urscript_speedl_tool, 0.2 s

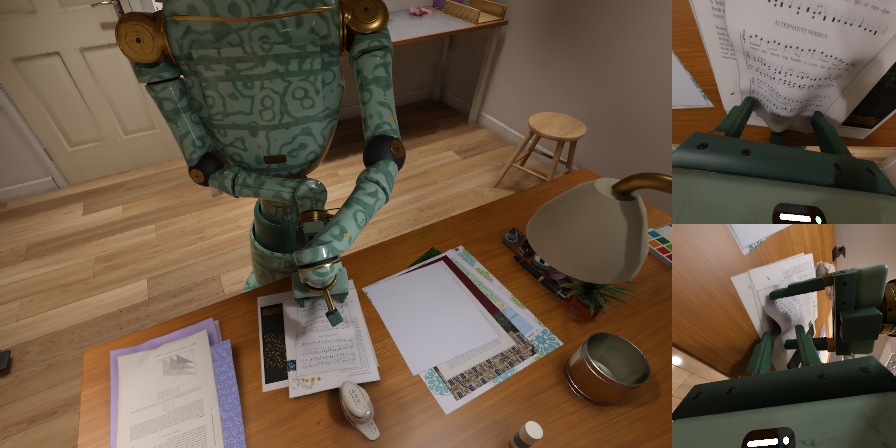R -58 657 508, 11 50 -86, 5 -87 -49, 32. L -52 680 461, -3 96 27, -99 0 -12, 81. Base. Camera 695, -2 69 72, 100 3 0

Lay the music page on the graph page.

speedl(in_tool([-0.003, 0.004, 0.019, 0.00, 0.00, 0.00]), a=5) # right
rq_move(182) # right
speedl(in_tool([0.000, 0.000, 0.000, 0.00, 0.00, 0.00]), a=5) # left
rq_move(68) # left
set_base([0.000, 0.000, 0.00])
